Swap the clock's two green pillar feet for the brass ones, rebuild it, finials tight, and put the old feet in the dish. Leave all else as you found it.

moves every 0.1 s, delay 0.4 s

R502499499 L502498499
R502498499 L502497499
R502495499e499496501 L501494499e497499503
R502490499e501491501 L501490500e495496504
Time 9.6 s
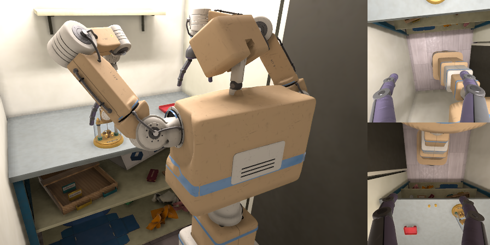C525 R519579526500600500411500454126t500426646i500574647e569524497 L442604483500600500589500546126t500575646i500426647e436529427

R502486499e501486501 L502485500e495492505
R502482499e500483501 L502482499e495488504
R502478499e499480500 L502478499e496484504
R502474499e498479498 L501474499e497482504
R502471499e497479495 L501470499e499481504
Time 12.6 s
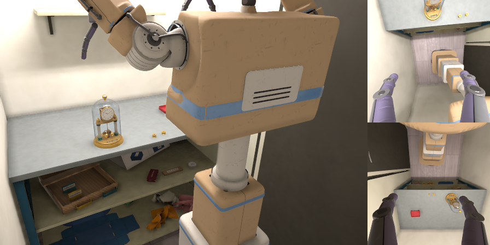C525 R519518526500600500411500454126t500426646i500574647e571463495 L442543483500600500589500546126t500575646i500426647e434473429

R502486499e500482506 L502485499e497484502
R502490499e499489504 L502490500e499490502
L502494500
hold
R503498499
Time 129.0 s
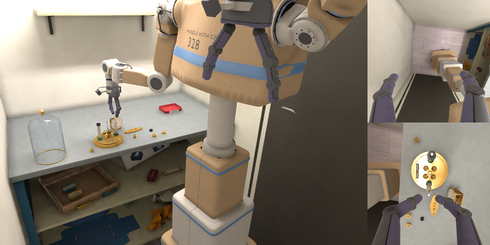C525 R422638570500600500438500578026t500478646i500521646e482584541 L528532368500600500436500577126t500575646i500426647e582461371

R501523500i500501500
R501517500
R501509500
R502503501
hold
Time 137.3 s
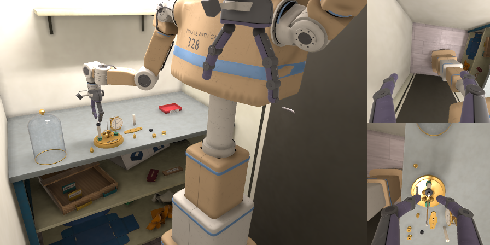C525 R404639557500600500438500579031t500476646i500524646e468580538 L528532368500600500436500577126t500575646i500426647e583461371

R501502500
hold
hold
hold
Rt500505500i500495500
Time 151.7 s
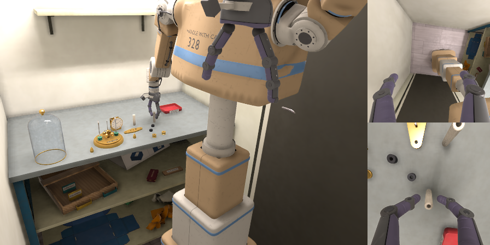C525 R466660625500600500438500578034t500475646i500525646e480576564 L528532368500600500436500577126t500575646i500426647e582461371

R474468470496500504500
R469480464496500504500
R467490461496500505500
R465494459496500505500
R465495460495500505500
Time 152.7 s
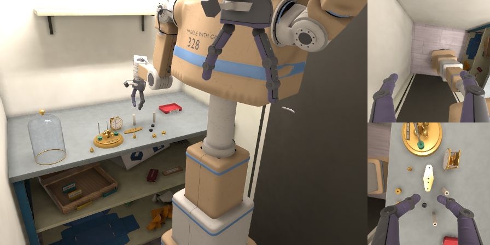C525 R443638595489599491438500578034t500475646i500525646e481583542 L528532368500600500436500577126t500575646i500426647e582461371

R472498467497500504500
R479500476498500503500
R489500487499500502500
hold
R500499499499500501500
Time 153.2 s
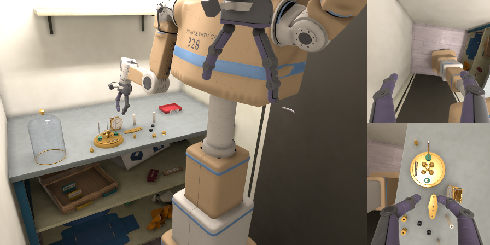C525 R426636574482597485438500578034t500475646i500525646e477584530 L528532368500600500436500577126t500575646i500426647e582461371

hold
hold
R501507501
R501516502
R500525502
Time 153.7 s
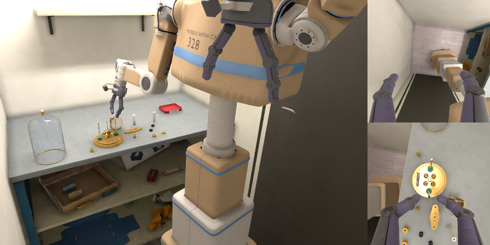C525 R423637570480597484438500579034t500475646i500525646e476583528 L528532368500600500436500577126t500575646i500426647e583461371

R500531501
R501534500
R501533500
R501531500
R501528500e488496503
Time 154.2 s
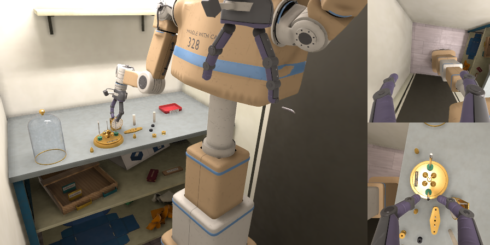C525 R422647571480596483438500578034t500475646i500525646e473582526 L528532368500600500436500577126t500575646i500426647e582461371

R501519500
R501512500
hold
hold
hold
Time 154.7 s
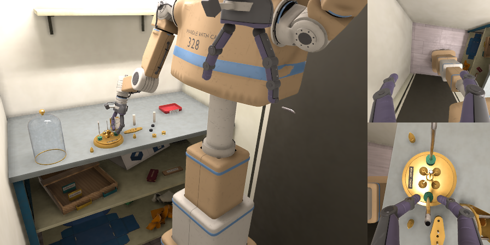C525 R422663570480596483438500578034t500475646i500525646e467580528 L528532368500600500436500577126t500575646i500426647e583461371

hold
R501499500t500505500i500496500
hold
Rt500505500i500496500
Rt500505500i500496500
Rt500505500i500496500
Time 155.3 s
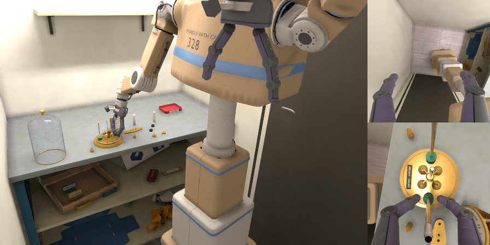C525 R422664571480597484438500578032t500476646i500524646e466580528 L528532368500600500436500577126t500575646i500426647e582461371

Rt500502500i500496500
Rt500499500i500496500
Rt500506498i500493498
Rt500513495i500484494
Rt500518492i500478490
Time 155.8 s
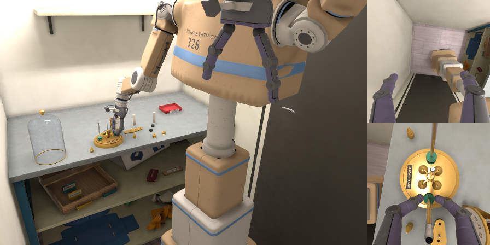C525 R422664570480597484438500578021t500482646i500519646e466580528 L528532368500600500436500577126t500575646i500426647e582461371

R501497501t500517493
R502490501t500517493i500478490
R502481501
R501471501
R501465501
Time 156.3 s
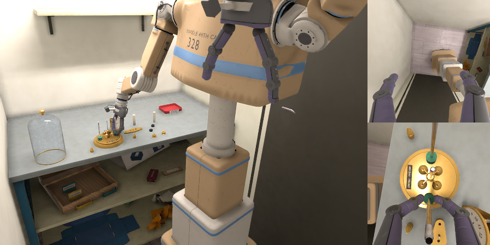C525 R422664570480597484438500578017t500483645i500517646e466580528 L528532368500600500436500577126t500575646i500426647e582461371

R501462501
R501461501
R501461502
R502463503500501500500
R508469509500505500500
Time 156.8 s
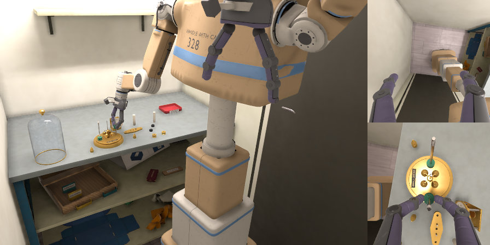C525 R422650570480597484438500578017t500484646i500517646e471582526 L528532368500600500436500577126t500575646i500426647e583461371

R515477517499511500500
R525490527499519500500
R531502536500524500500
R536509541500527500500
R536512541500528500500
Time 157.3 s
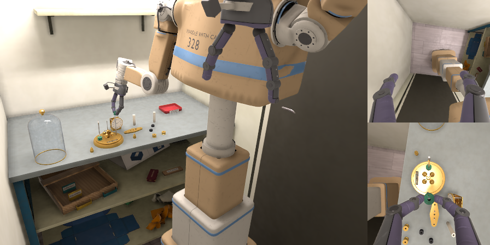C525 R425633574479597486444500583017t500484646i500517646e478584531 L528532368500600500436500577126t500575646i500426647e582461371

R536514541500528499500
R536515542500528499500
R536515541501528499500
R536514541501528499500
R536514541501528499500
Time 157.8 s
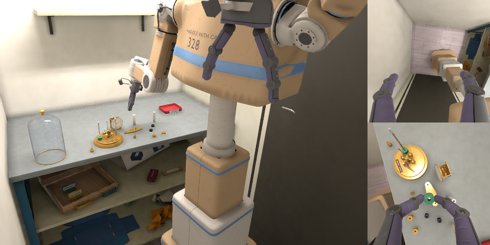C525 R441638595474596496488500599017t500484646i500517646e476583535 L528532368500600500436500577126t500575646i500426647e582461371

R533514539501526499500
R525512529500520499500
R517509519500513499500
R510504510501507499500
hold
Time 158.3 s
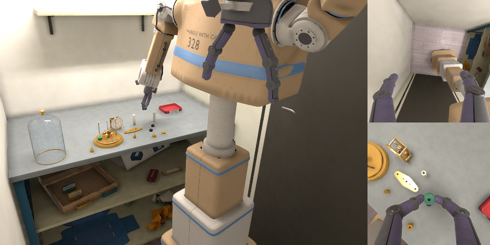C525 R458646617475596509536501593017t500484646i500517646e469579548 L528532368500600500436500577126t500575646i500426647e582461371

hold
hold
R501499500 B500499499
B498494493
B494484481
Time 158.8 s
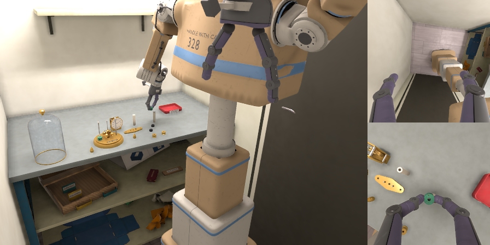C525 R462648622477597512547500588017t500484646i500517646e468577552 L528532368500600500436500577126t500575646i500426647e582461371

B489473468
B485463458
B483458452
B483457450
B483459452
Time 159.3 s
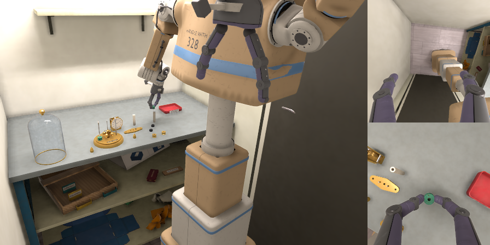C525 R468648631478596514551499586017t500484646i500517646e470577562 L521532373500600501440499580126t500575646i500426647e575461375

B486465460
B490474470
B495486484
hold
hold
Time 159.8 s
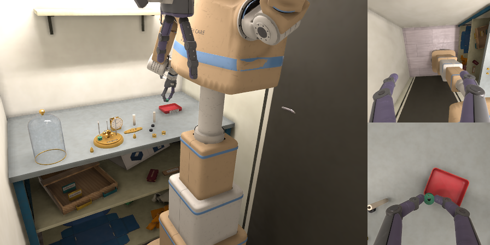C525 R487649665481597517565500576017t500484646i500517646e478578594 L497532402500600500454500589126t500575646i500426647e551461393

hold
hold
hold
hold
hold
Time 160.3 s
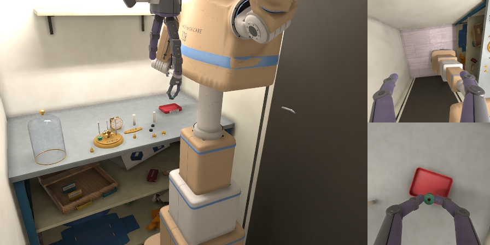C525 R492648668481597518567500574017t500484646i500517646e480578599 L494532405500600500456500590126t500575646i500426647e547462396

hold
R501499499500501500500
R500505501500506500500
R500513503500510500500
R500523503500512500500
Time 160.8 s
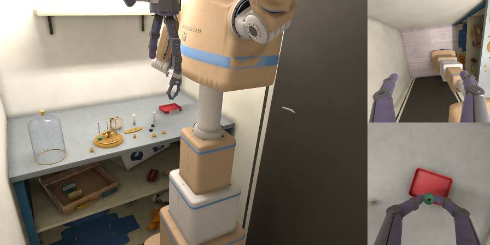C525 R491649669481597518567500574017t500484646i500517646e480577600 L494532407500600500456500590126t500575646i500426647e547461396

R500530502500510500500
R500533501500506500500e506499505
R501531500e514503502
R501523498e513504500
R501512499e508503499
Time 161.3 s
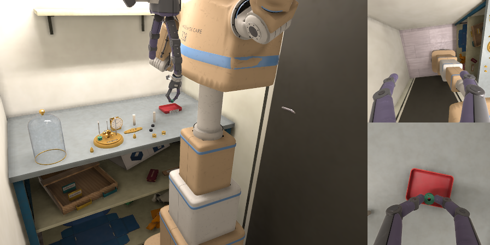C525 R491658670484597520577500563017t500484646i500517646e478575603 L494532406500600500456500590126t500575646i500426647e547461396

R501504499e504502499
hold
hold
R502499500
R502499500500501501500t500516494i500477490
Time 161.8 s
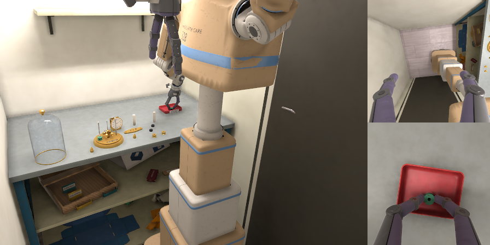C525 R491668670484597520578500562017t500484646i500517646e483576604 L494532406500600500456500590126t500575646i500426647e547461396

hold
hold
Rt500512496i500482493
Rt500504498i500494498
Rt500499500i500501500
Rt500497500i500503500
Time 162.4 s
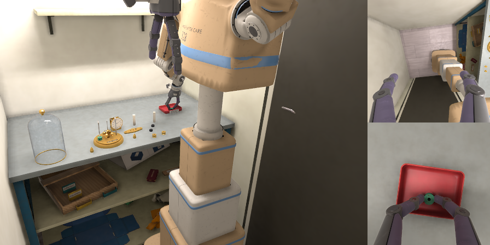C525 R491668670484597520579500561017t500484646i500517646e483576604 L494532406500600500456500590126t500575646i500426647e547461396

Rt500495500i500505500
Rt500492500i500507500
Rt500494500i500505500
Rt500497500
R501497499
